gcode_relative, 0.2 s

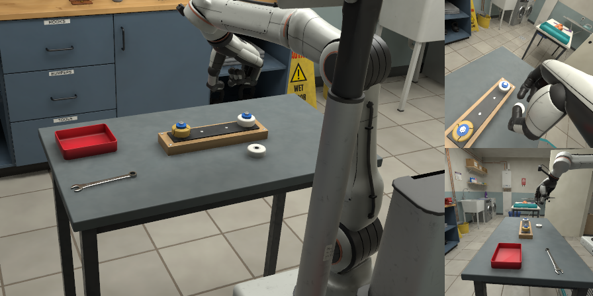R 607 33 202, 20 5 -98, 25 -97 1, 8, tips 24 44 154, 26 84 156, 9 61 105, -14 57 93, -30 55 84. Camera -654 622 791, 79 -37 -49, -39 -92 6

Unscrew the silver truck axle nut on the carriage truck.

G91 G1 X9.9 Y22.5 Z-11.2 A-0.3 B2.5 C-1.6 S5.2
M100 (thumb) 0.6 2.3 -1.3
M100 (index) 0.6 -2.8 -1.2
M100 (middle) 0.1 0.0 -1.5
M100 (ring) 0.6 0.4 -1.2
